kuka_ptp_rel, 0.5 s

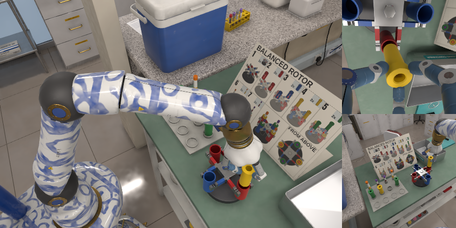R joints 37 18 -18 89 8 58 -6, 390 -409 1094, 18 -21 -96, 61 -75 28, 32, tips 0 -25 147, 21 11 146, -21 12 146. Torso joints 522. Camera 8 -484 1741, 50 43 -76, 59 -81 -7

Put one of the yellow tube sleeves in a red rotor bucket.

PTP_REL {A1 0.01, A2 0.58, A3 0.06, A4 0.70, A5 0.06, A6 -0.76, A7 -0.06}
GRIP(17.1)
SET_thumb({thumb_x 0.0, thumb_y 1.0, thumb_z -0.1})
SET_index({index_x 1.0, index_y 0.2, index_z 0.1})
SET_middle({middle_x -0.2, middle_y 0.2, middle_z 1.0})
